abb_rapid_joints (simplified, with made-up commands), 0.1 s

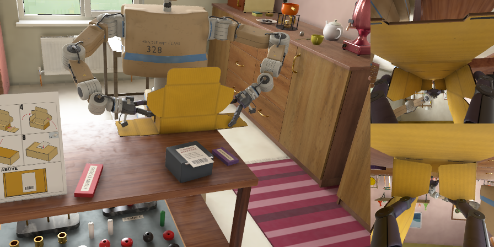R joints 77 33 -97 61 -10 64 -31, 482 -85 878, -11 98 -16, -99 -11 -1, 67, tips 0 -43 146, 0 41 146. L joints 89 54 -103 91 -33 33 -35, 448 193 824, 9 -78 -62, 99 11 0, 126, tips 0 90 136, 0 -91 136. Torso joints 392. Base. Camera 1841 -256 1497, -88 19 -44, 18 98 6
T_ROB_R: MoveAbsJ [76.7,32.9,-97.4,61.2,-10.3,64.4,-31.1], v10, fine, tool0;
T_ROB_R: g_MoveTo 67.2;
T_ROB_R: Set_thumb [0.0,-43.2,145.9];
T_ROB_R: Set_index [0.0,40.6,146.3];
T_ROB_L: MoveAbsJ [89.0,54.1,-103.2,91.4,-33.3,32.6,-35.4], v10, fine, tool0;
T_ROB_L: g_MoveTo 126.1;
T_ROB_L: Set_thumb [0.0,90.1,136.2];
T_ROB_L: Set_index [0.0,-90.5,136.3];
Set_torso [391.6];
Set_base [0.0,0.0,0.0];

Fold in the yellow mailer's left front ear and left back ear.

T_ROB_R: MoveAbsJ [76.0,32.7,-97.7,60.7,-10.2,64.4,-31.5], v80, fine, tool0;
T_ROB_R: g_MoveTo 72.5;
T_ROB_R: Set_thumb [0.0,-44.5,146.0];
T_ROB_R: Set_index [0.0,43.5,146.3];
T_ROB_L: MoveAbsJ [89.1,54.4,-103.1,91.8,-33.2,32.4,-35.5], v20, fine, tool0;
T_ROB_L: Set_thumb [0.0,77.1,144.2];
T_ROB_L: Set_index [0.0,-76.5,145.3];
Set_base [0.1,-0.1,0.0];
